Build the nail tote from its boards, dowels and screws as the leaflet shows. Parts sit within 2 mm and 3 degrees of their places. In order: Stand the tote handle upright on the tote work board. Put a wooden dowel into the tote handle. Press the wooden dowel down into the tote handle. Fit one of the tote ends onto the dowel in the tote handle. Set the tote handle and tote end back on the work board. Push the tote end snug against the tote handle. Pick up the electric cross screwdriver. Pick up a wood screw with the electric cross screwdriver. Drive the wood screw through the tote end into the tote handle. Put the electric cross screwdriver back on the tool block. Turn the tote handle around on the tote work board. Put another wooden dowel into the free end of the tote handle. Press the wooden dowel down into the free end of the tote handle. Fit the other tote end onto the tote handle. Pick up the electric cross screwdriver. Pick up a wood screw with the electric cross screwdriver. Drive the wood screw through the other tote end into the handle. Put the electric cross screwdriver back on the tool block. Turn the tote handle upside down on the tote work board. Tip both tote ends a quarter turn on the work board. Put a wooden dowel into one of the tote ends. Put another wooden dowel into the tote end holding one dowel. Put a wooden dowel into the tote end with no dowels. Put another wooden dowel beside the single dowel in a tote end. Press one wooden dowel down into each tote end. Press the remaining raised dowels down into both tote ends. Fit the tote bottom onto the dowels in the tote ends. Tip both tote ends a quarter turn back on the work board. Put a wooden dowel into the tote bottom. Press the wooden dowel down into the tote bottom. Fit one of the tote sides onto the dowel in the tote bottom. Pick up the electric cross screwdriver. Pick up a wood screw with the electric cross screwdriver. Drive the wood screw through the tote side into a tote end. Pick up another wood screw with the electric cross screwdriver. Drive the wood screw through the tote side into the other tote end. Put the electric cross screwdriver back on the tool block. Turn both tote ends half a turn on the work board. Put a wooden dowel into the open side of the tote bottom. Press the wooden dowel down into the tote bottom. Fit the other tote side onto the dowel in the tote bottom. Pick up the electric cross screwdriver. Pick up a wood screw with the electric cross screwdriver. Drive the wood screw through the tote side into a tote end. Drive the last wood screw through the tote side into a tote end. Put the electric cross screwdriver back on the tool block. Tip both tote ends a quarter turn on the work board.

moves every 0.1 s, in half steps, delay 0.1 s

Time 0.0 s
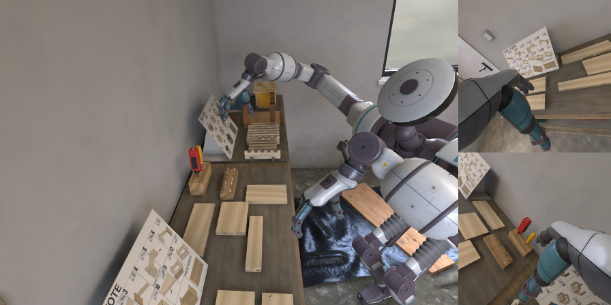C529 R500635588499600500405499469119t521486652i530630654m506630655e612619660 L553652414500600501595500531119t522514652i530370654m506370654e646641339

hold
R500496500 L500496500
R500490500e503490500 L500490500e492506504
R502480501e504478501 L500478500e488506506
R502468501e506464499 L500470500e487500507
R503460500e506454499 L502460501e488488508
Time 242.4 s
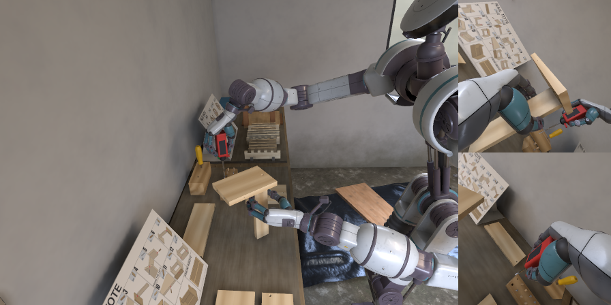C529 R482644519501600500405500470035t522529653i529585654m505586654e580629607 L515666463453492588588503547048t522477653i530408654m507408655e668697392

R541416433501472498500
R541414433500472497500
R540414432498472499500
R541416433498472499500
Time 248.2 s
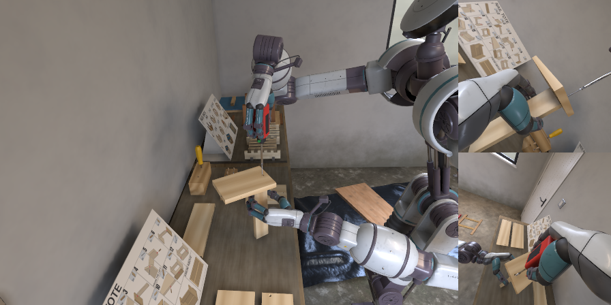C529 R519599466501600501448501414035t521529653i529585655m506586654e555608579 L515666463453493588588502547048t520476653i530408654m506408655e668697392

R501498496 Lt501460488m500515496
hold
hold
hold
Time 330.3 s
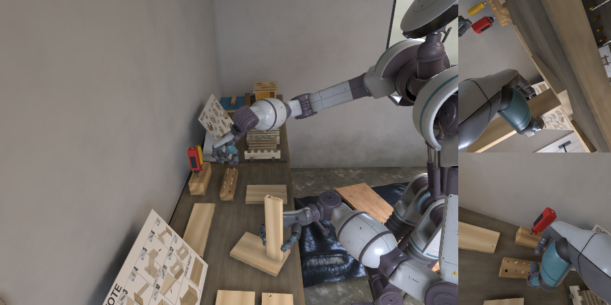C529 R483673537505600502413503549008t524536632i527574633m509555591e584639604 L523695434446509417584496445048t522477653i529409654m506409655e630685367

R490534497505522507500t500500501
R490534497507522508500t501507498i501494498m500500498
R490534497505522509500t500501500i500501500m499500500e490514477
R491534498507522511500t500501501m500500501
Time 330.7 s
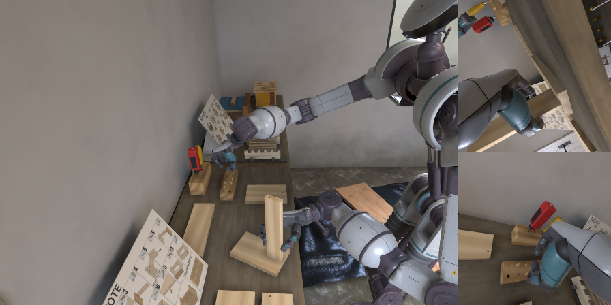C529 R481680537501600505422498562004t525539632i527574634m508554592e583644599 L523695434446509416584496445048t521477653i529409654m507409655e630685367

R491534498507520511500m500500501
R493534497506520512500
R493536497506520512500
R494538498507518511500
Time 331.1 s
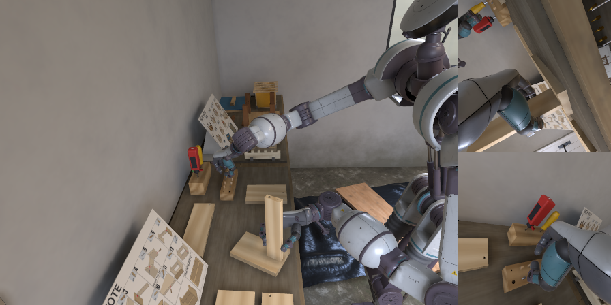C529 R479687537494599509432490573007t525539633i526578635m508554593e581647595 L523695434446509417584496445048t521477653i529409654m507409655e630685367

R493542497505514507500
R496544499503510505500
R497540500
R500528500
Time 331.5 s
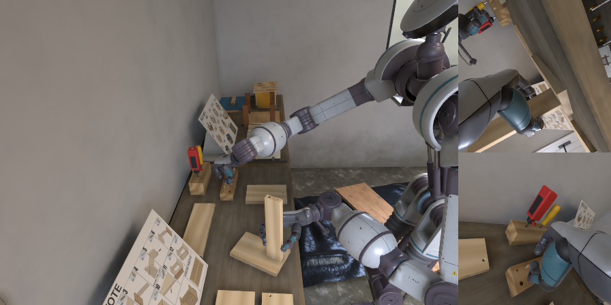C529 R477695537491599512440485578007t525539633i526578635m508554593e581652590 L523695434446509417584496445048t521477653i529409654m507409655e630685367

R500512500e502500501
Re500496503
R500500500
hold
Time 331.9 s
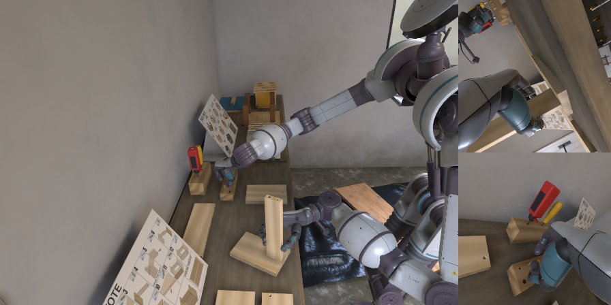C529 R477697536490599513440484578007t525539633i526578635m508554593e582653589 L523695434446508417584496445048t521477653i530409654m507409655e630685367

hold
hold
hold
hold
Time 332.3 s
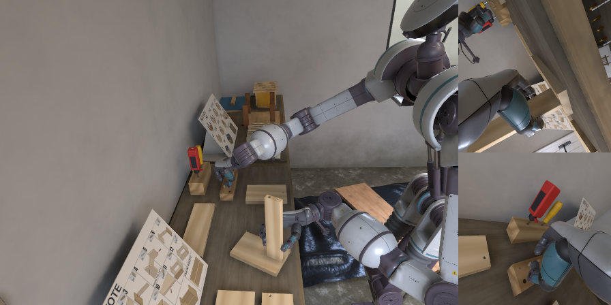C529 R477698536490599513440484578007t525539633i526578635m508554593e582653589 L523695434446509417584496445048t521477653i530409654m507409655e630685367

hold
hold
R500506500
R499514502
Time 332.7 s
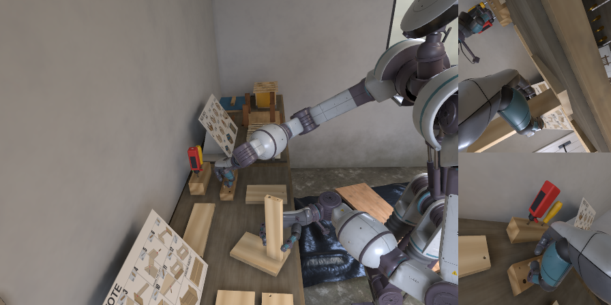C529 R477697536490599513440484578007t525539633i526578635m508554593e582653589 L523695434446509417584496445048t521477653i530409654m507409655e630685367

R500520500
R500522500
R500522500
R500520500
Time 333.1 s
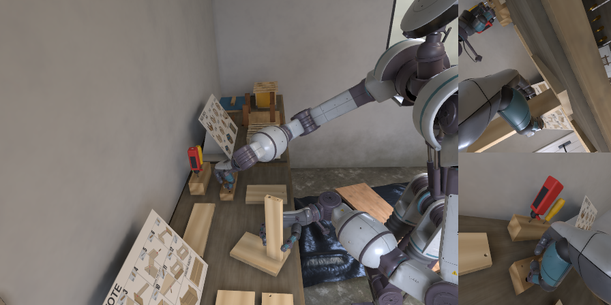C529 R477701536491599513440484578007t525539633i526578635m508554593e583654589 L523695434446509417584496445048t521477653i530409654m507409655e630685367

R500514500
R500510500
hold
R500502500
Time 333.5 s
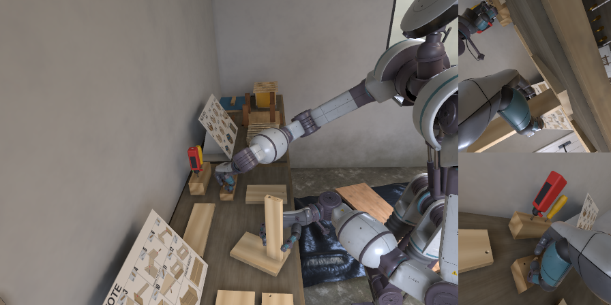C529 R477704537491599513440484578007t525539633i526578635m508554593e583655588 L523695434446509417584496445048t521477653i530409654m507409655e630685367

hold
Lt506458487m500513497
hold
R500502500
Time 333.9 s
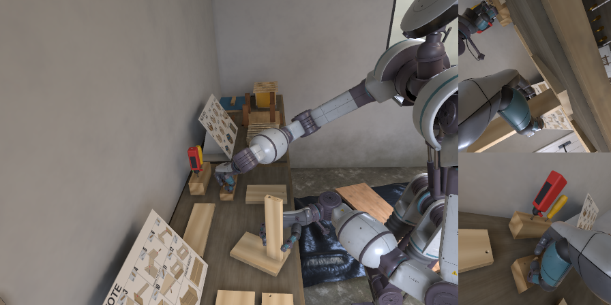C529 R477704537490599513440484578007t525539633i526578635m508554593e583655588 L523695434446508417584496445048t521477653i530409654m506409655e630685367

R499504502t499499500
R499506502
hold
hold
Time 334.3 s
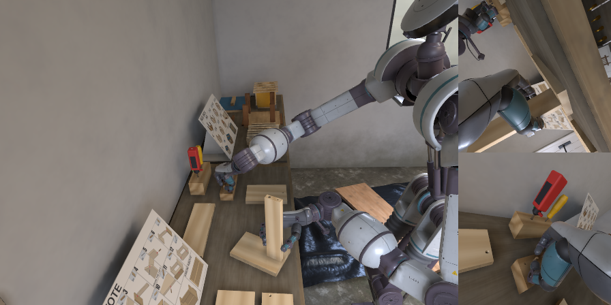C529 R477704537490599512440484578007t524539633i526578635m508554593e583655588 L523695434446508417584496445048t522477653i530409654m506409655e630685367

hold
hold
Rt500500501i500499501
Rt500504501i500496501
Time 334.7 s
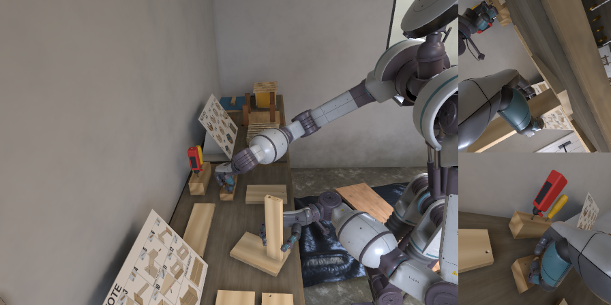C529 R477704537491599512440484578007t524539633i526578635m508554593e584655588 L523695434446508417584496445048t522477653i530409654m506409655e630685367

Ri500495500
Ri501494500
Rt500503501i501494500
Ri501495500
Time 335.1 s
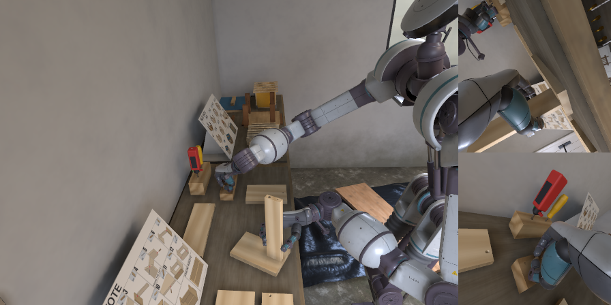C529 R477705537491599512440484578000t524543633i527572636m508554593e584655588 L523695434446508417584496445048t522477653i529409654m506409655e630685367

Rt500503501i500495500
Rt500499500i500499499
Rt500501499i500498498m500500499
Ri501497497m500499496
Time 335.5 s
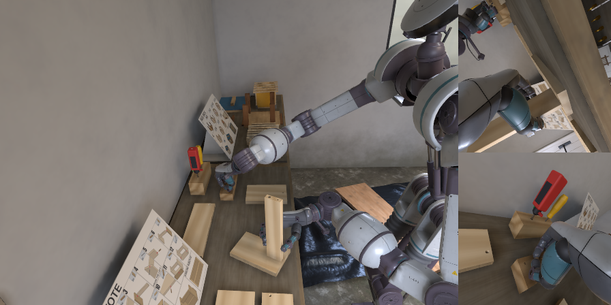C529 R477704537490599512440484578000t524544633i527569636m508554593e584655588 L523695434446508417584496445048t522477653i529409654m506409655e630685367

Rt501503499i501496499
Rm500500496
Rm500500496
Rm500500496
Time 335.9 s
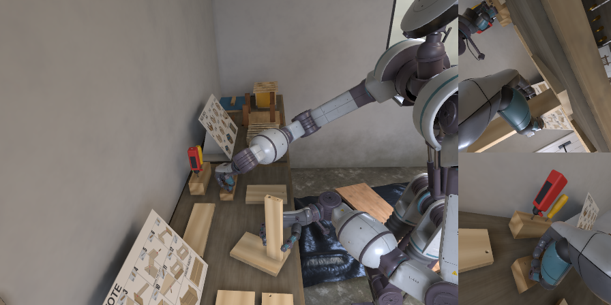C529 R477705537490599512440484578000t524544633i528568635m508554588e584655588 L523695434446508417584496445048t522477653i530409654m506409655e630685367

Rm500500496
Rm500500496
hold
Rm500501497
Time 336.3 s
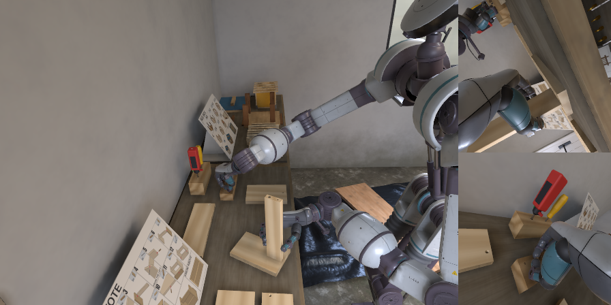C529 R477705537490599513440484578000t524544633i528568636m508554583e584655588 L523695434446508417584496445048t522477653i530409654m506409655e630685367

hold
hold
hold
hold
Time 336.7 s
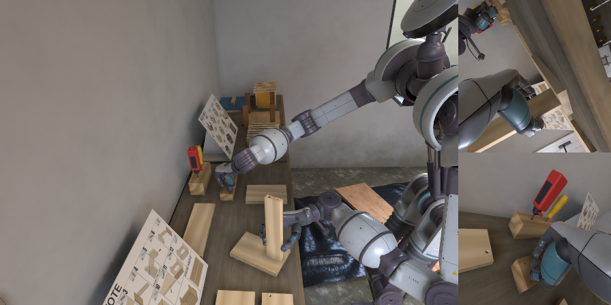C529 R477705537490599513440484578000t524544633i528568636m508555581e584655588 L523695434446508417584496445048t522477653i530409654m506409655e630685367

hold
hold
hold
hold
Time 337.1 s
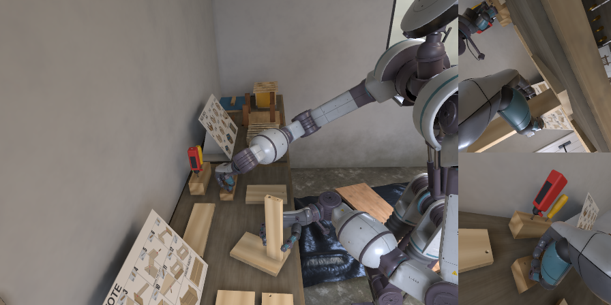C529 R477705537490599513440484578000t524544633i528568636m508555581e584655588 L523695434446508417584496445048t522477653i530409654m506409655e630685367

hold
hold
hold
R500498500
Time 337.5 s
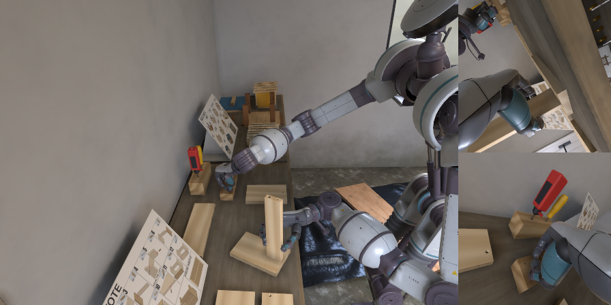C529 R477705537490599513440484578000t524544633i528568636m508555581e584655588 L523695434446508417584496445048t522477653i530409654m506409655e630685367

R500496500
R500488500
R500480500t500502499i500499499m500500502
R500472500m500500503
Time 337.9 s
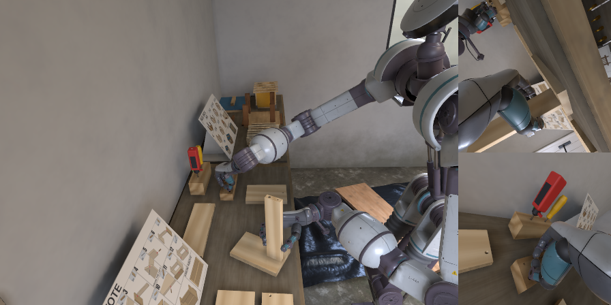C529 R477703537490599513440484578000t524544633i528568636m508555581e583655588 L523695434446508417584496445048t522477653i530409654m506409655e630685367

R501466498m500500503
R503456493500498500500i500498499m500500502
R508446481498492499500e491480511
R518440458496482499500
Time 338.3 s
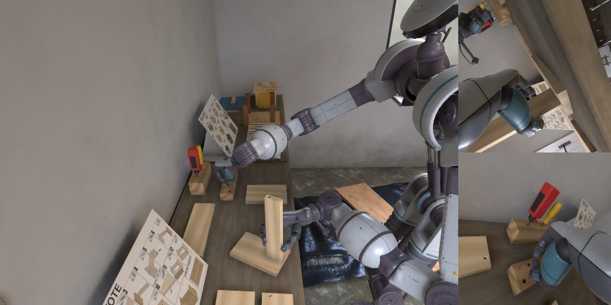C529 R478695536490599512439484578000t524544633i527568636m508555584e583653589 L523695434446508417584496445048t522477653i530409654m506409655e630685367

R526438436494472498500
R532440418493464497500
R536440411490460497500e492486507
R538440408490458497500e491484505
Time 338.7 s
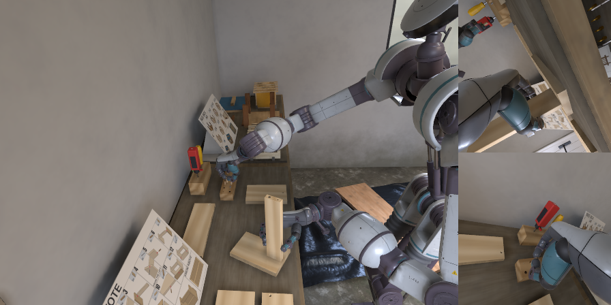C529 R483683522489599506424488564000t524544633i527568635m508555584e581650591 L523695434446508417584496445048t522477653i530409654m506409655e630685367

R538440408491458498500e487484500
R537440406494458498500t501503499i501497499e483484492
R540440406496458499500m500500499e480484489
R539440403496458499500m500500498e478482485
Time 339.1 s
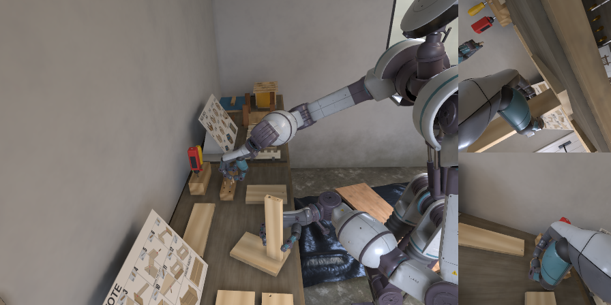C529 R491671504490599499409491541000t524544633i528568636m508555584e579647591 L523695434446508417584496445048t522477653i530409654m506409655e630685367

R538440405494458501500i500496498e475482483
R538440405496456502500t501503499m500500498e474480479
R538442405499456502500e470480473
R538438405499458502500e467476468
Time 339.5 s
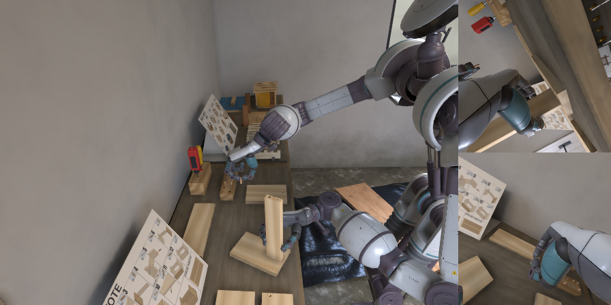C529 R498659484489599494401490512000t524544633i527568635m508555582e574643587 L523695434446508417584496445048t522477653i529409654m506409655e630685367

R538438405500458503500e466474465
R538440405500458503500e464472461
R538440405502458504500e464470458
R538440405502458504500e462468454
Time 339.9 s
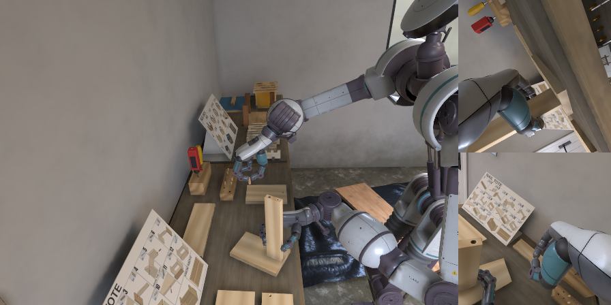C529 R506647465489599493402488484000t525544633i527568635m508555581e567638580 L523695434446508416584496445048t522477653i530409654m506409655e630685367

R538440405502458507500e463466450
R538446408503460505500
R535452415502462504500
R525474433500470503500
